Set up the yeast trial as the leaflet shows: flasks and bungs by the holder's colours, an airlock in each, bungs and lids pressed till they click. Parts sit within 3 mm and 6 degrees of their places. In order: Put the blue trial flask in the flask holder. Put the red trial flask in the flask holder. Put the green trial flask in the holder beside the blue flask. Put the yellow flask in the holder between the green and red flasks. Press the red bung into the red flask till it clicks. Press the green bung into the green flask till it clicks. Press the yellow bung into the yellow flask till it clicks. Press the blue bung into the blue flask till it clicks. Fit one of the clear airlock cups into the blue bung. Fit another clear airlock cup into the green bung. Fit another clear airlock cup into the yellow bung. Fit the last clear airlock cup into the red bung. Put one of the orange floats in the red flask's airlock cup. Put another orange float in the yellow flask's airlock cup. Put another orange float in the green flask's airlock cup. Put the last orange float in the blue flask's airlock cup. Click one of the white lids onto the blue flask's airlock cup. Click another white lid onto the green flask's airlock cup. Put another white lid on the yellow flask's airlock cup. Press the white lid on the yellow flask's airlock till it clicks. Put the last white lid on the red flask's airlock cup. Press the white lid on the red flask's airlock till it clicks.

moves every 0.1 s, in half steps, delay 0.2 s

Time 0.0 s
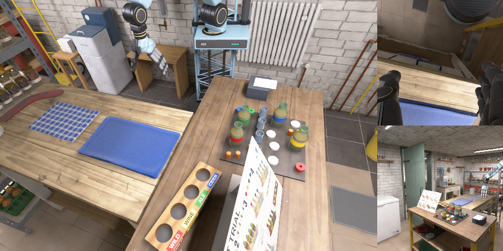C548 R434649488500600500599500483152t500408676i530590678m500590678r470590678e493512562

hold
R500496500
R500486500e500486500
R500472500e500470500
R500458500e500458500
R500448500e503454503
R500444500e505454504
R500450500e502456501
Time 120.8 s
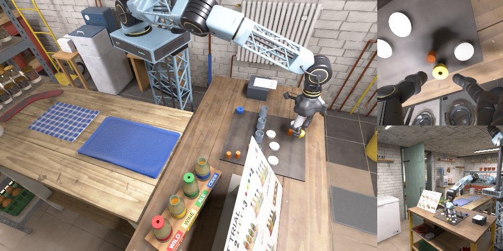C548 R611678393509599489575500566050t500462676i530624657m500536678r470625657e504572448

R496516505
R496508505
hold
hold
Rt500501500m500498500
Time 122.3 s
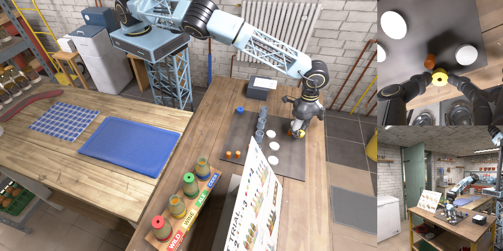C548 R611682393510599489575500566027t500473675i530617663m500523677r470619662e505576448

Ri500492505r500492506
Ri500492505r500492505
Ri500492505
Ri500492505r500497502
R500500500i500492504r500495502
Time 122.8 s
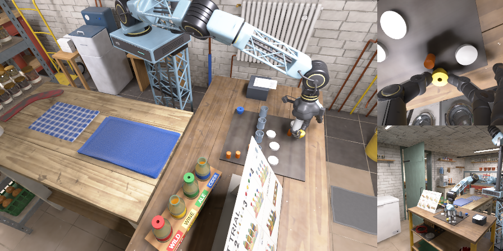C548 R611682393510599489575500566027t500473675i530605671m500523677r470606671e505575448

R501502498
R501504498
Ri500496501r500495503
Rr500493503
hold
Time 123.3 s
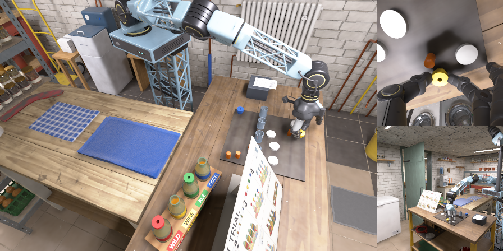C548 R611682393510599489575500566026t500473675i530597675m500523677r470601674e506577449

R500502500
R500488500
R497468500
R478442495
R454422492e450424472
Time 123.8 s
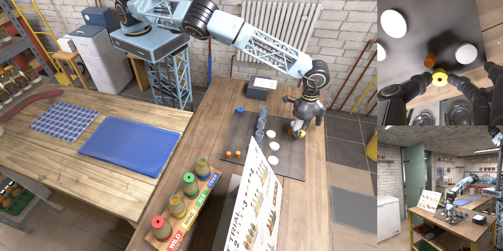C548 R611680393510599489575500566026t500473675i530594676m500523677r470594676e505574449

R427418490
R404426489
R390438490
R384448490500502500500
R384456490502512501500
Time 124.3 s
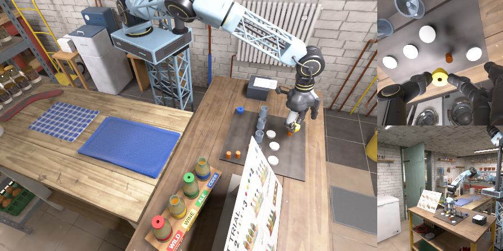C548 R594663389510599488575500566026t500473675i530594676m500523677r470594676e486548441

R387462487502526501500
R389470481502536501500
R392476478502540501500
R396482474503540503500
R397486469503540503500
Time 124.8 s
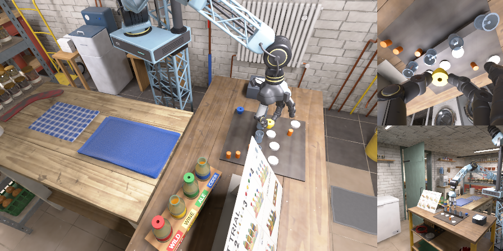C548 R564652385508599486588500547026t500473675i530594676m500523677r470594676e468530440

R392480473502540501500e444456504
R386474473500540500500
R389474470500538500500
R391478464502538501500
R398484456502540501500
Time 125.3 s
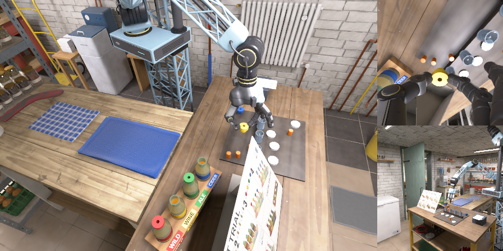C548 R536648377503599484599499513026t500473675i530594676m500523677r470594676e453517442

R400486451502540501500
R401482446502540501500
R402484442502538501500
R407488433500538503500
R414490428499538502500
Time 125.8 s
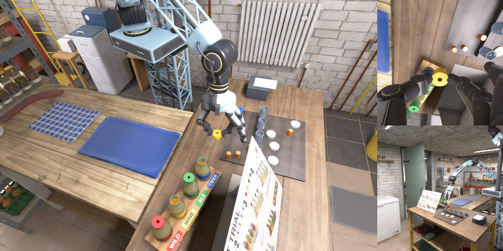C548 R510643364497599486598500478026t500473675i530594676m500523677r470594676e443513442

R419490422499540502500
R422492416500540500500
R431496409500538500500
R436498403499538502500
R446500400499538502500
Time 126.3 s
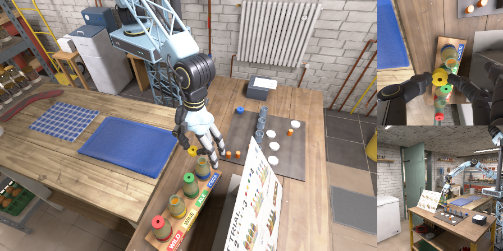C548 R490641343492599488584500445026t500473675i530594676m500523677r470594676e438519437

R453502399499540502500
R463504405499536502500
R471506414497530500500
R481508428497524500500
R488510447497518500500
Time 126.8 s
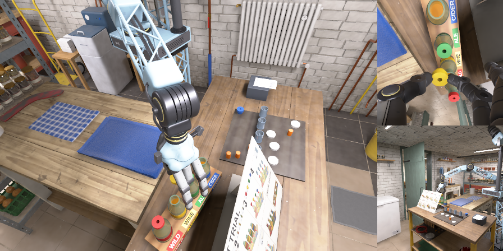C548 R478642318488599492562501421026t500473675i530594676m500523677r470594676e441540425

R495512469497510500500
R498506487499504502500
hold
hold
R502512501496500499500
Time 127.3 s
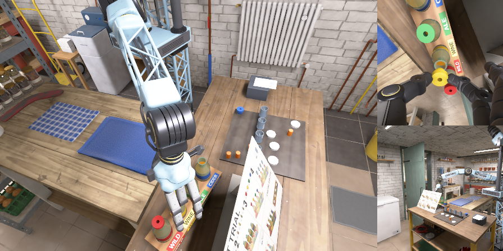C548 R476644310487599493554501416026t500473675i530594676m500523677r470594676e444553421

R503524503
R502526504497500497500
R502520501
R499518502
R500518503
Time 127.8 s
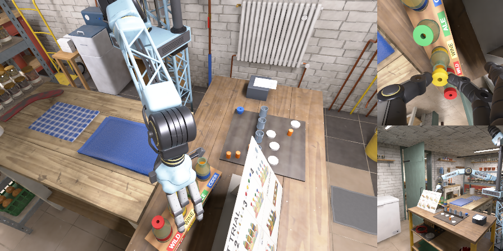C548 R477649310488599490554498416026t500473675i530594676m500523677r470594676e444552421

R502518501
R500520500
R497520500
R497518500
R497522500
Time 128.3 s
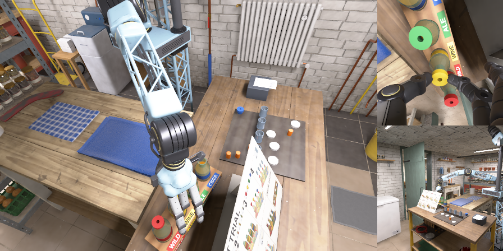C548 R477654310489599490554498416026t500474675i530594676m500523677r470594676e444554421

R498526499
R497528500
hold
R497524500
hold
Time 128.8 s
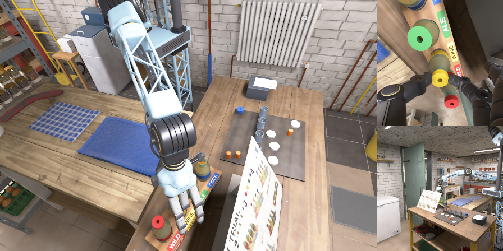C548 R477654310489599489554497416026t500474674i530594676m500523677r470594676e444554420

R497522500
R497514500
R497504500
R499498502e491500498
R499490502500500500500e490496499
R499490502e493494502
Re502494504
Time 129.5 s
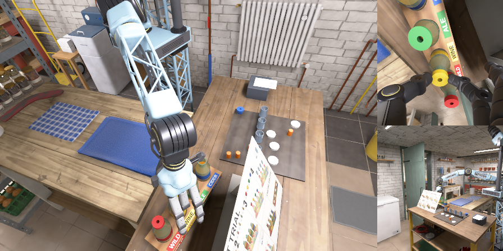C548 R477654310489599490554498416026t500473675i530594676m500523677r470594676e443554420

hold
hold
R502496501
R503498503
R503500503
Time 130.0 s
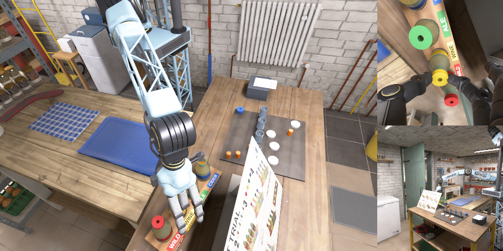C548 R477653310489599490554497416026t500474675i530594676m500523677r470594676e443553421

R502502501t500519493m500470487
Rt500506498m500489497
Rt500499500m500500501
Rm500501500
hold
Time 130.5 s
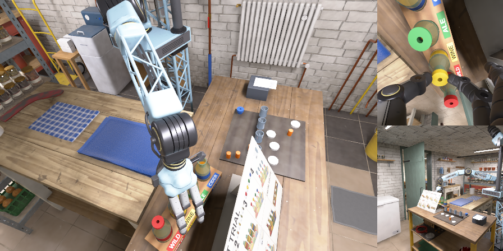C548 R478654310489599490554497416030t500472675i530594676m500525678r470594676e443554421

Rt500500499m500500499
Rt500497500i500504498m500503500r500504498
Rt500492500i500512494m500508499r500513494
Rt500490501i500516491m500509500r500517491
Rt500491501i500520488r500516490
Rt500497501r500516489
Ri500514490m500501500r500513490
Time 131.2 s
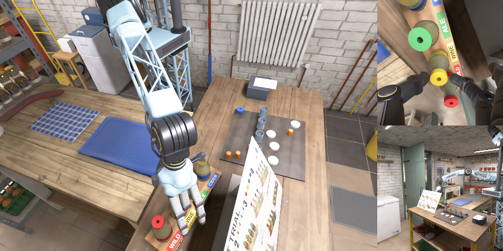C548 R478654310489599490554497416046t500464675i530606670m500533678r470607670e443554421

Rt500502500i500509493r500510493
Ri500506496r500506495
Ri500503498
Ri500501499
hold
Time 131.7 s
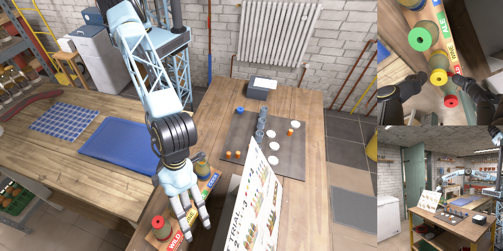C548 R478654310489599490554498416048t500463676i530624657m500535678r470624658e443554421

R499496502t500499500i500502498m500502500
R499482502i500503497
R502466507498502499500i500503497
R518462534500508497500i500505496
R533470566503514497500
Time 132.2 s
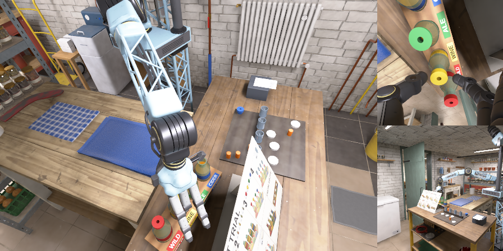C548 R478651310489599490554497416050t500462676i530621660m500536678r470624657e443551421

R545478589504516498500i500505496
R547482599503518497500
R547486601504520495500i500501499
R547490601504520495500
R550496598505520497500
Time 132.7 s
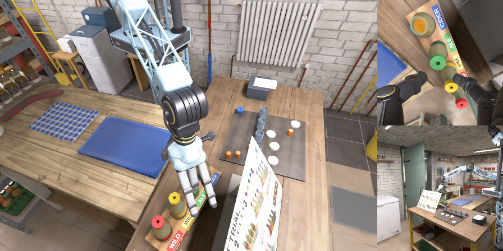C548 R487645329490599492542497409051t500462676i530625657m500536678r470624657e445530431

R551500600505520497500e512452535
R551504600504520495500
R550506598504520495500
R551510597504520495500
R554516597504518495500
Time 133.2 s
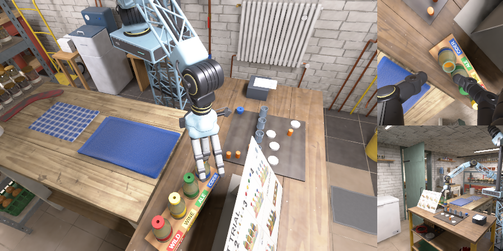C548 R500645355493600496525498403051t500462676i530625657m500536678r470624657e449517442

R552522595502518494500
R552524595502520494500
R554528594502520494500
R555530590503518497500
R555532590503518497500
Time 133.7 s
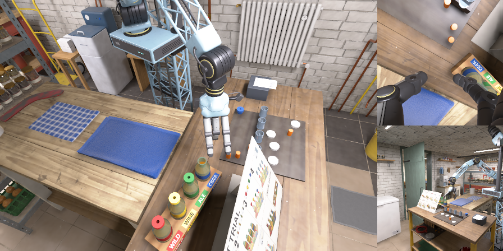C548 R514651380497600499507499400051t500462676i530625657m500536678r470624657e457509450

R558534589501516496500
R558536589501510496500
R559536588
R559536588
R560536586500500500500
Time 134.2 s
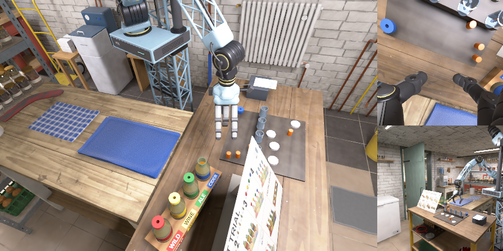C548 R529660404500600500494500400051t500462676i530625657m500536678r470624657e468508457

R560536586
R560534586
R559532582
R554530573
R539526552
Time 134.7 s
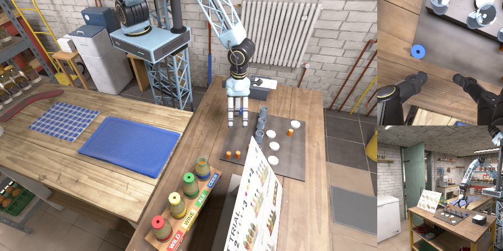C548 R545669426500600500494500400051t500462676i530625657m500536678r470624657e483511465

R522522532
R509512513
hold
hold
R499498502
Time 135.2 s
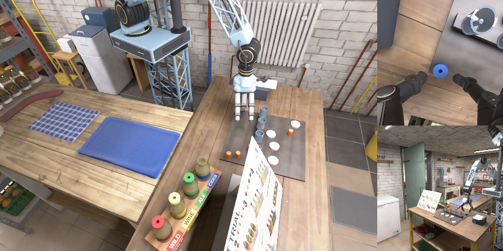C548 R552675436500600500494500400051t500462676i530625657m500536678r470624657e489514468

R499500502
R500508500
R498518499
R498526499
R499528502
R499526502e508518488
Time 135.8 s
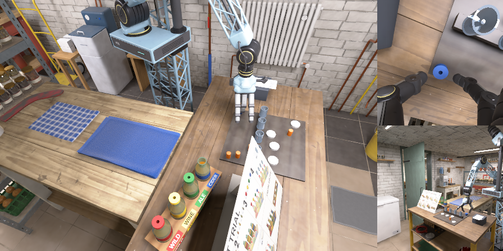C548 R552677436500600500494500400051t500462676i530625657m500536678r470624657e490516467

R500520500
R500512500
hold
hold
Rt500502500m500499500
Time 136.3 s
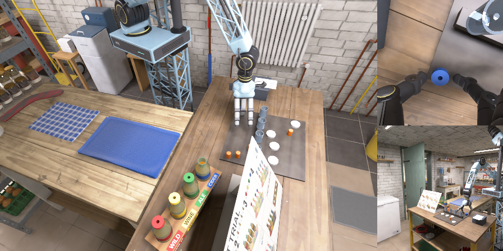C548 R552682436500600500494500400051t500462676i530625657m500536678r470624657e492519466

Rt500505500m500495500
Rt500509500m500492500
Rt500511500m500489500
Rt500511500m500489500
Rt500503499m500496499
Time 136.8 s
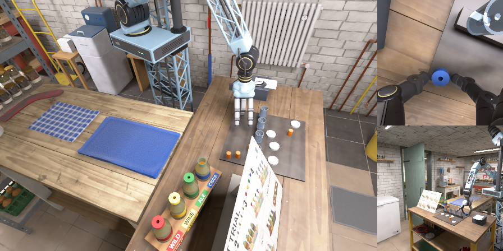C548 R552682436500600500494500400037t500469676i530625657m500529678r470624657e491519466

Rt500511496i500497503m500484494r500495504
Rt500520492i500493506m500470487r500493506
Rt500525489i500493506m500462482r500493506
Rt500524490i500492506m500464483r500492506
Rt500525490i500492506m500463483r500492506
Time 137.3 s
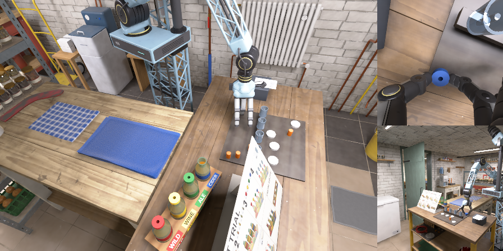C548 R552682436500600500494500400028t500474675i530619662m500525677r470619662e491519466

Ri500492506r500492506
Ri500492505r500492505
R499496502i500492505r500492505
R497484500500498500500i500493504r500492505
R498468499500494500500i500492504r500492505
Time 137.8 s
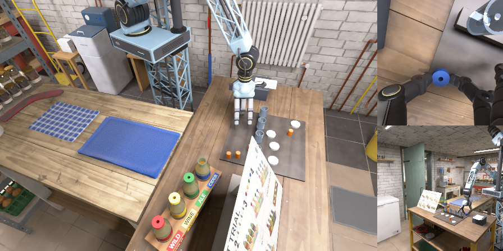C548 R552682436500600500494500400027t500474675i530607670m500525677r470607670e491519466

R494448492500482500500
R487436484500470500500i500494503r500497502
R475434473500464500500i500494503r500499500
R468438464500464500500
R460444458502462501500
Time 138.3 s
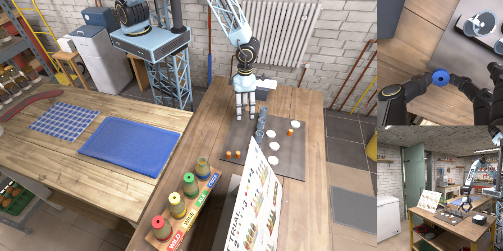C548 R549669433500600499513499401027t500474675i530598675m500525677r470600675e483511466

R457448452502462501500r500498501
R454456450502462501500
R454458450500462500500
R454460447500462500500
R453462444503462500500
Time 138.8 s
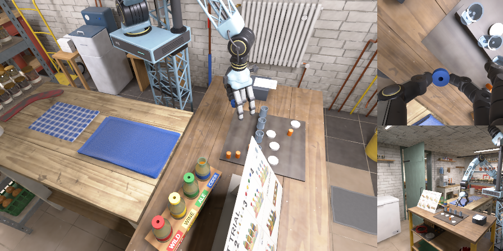C548 R539656420500600499546499411027t500474675i530595676m500525677r470597676e467505460

R454466440502462501500
R457470437500462500500
R460474436500464500500
R460478433500464500500
R462482430500462500500
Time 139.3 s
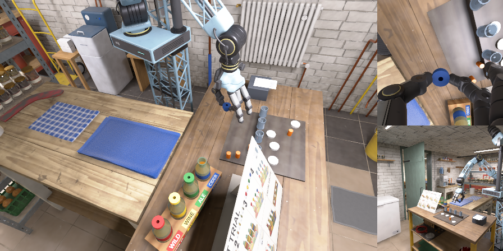C548 R527648405500600500574500432027t500474675i530595676m500525677r470597676e453504454

R464484432500462500500e452524464
R464486429500462500500e455526464
R463488426500462500500
R465490427500462500500
R468492427500462500500
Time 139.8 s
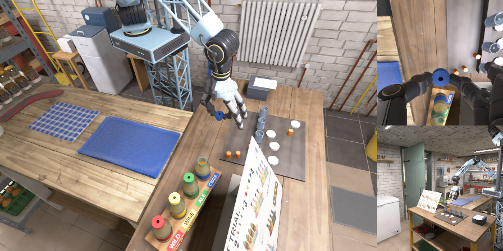C548 R518644386500600500592500462027t500474675i530595676m500525677r470597676e441510445

R468494427500462500500
R466496426500464500500
R466496426500464500500
R466498426498462499500
R469498426498462499500
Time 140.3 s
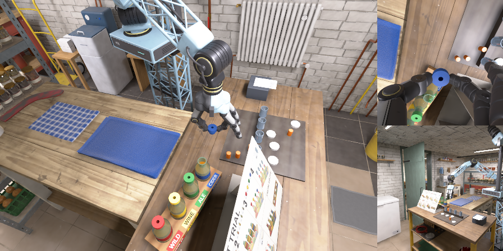C548 R509642367500600501600500495027t500474675i530595676m500525677r470597676e434519436

R468500427499462502500
R471502430499464502500
R475504437498468499500
R480508453498476499500
R487512473500486500500
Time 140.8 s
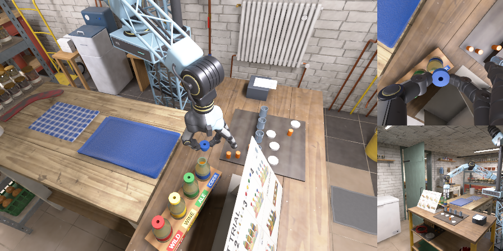C548 R502642348500600501596500528027t500474675i530595676m500525677r470597676e429531428

R496508489
R500502497497498500500
R499498502497500500500
hold
R499500502
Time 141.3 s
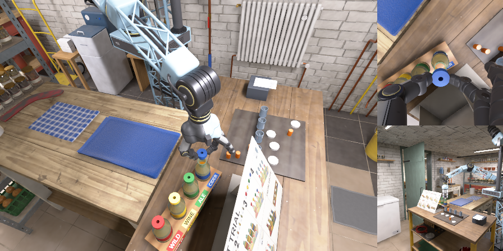C548 R500644344500600500594500534027t500474675i530595676m500525677r470597676e429534426

R500512500
R497524500500500497500
R497528500
R497524500
R502520501
